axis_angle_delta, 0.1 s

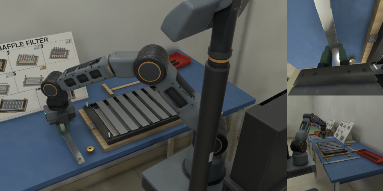R 430 367 41, -1 0 -100, -9 -100 1, 21. Base. Camera -436 638 766, 67 -49 -56, -59 -81 1

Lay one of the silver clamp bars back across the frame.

position: -1.0 -2.2 4.1; rotation: 0.00 0.00 1.00 6.6; gripper: 0.0
base: 0.0 0.0 0.0
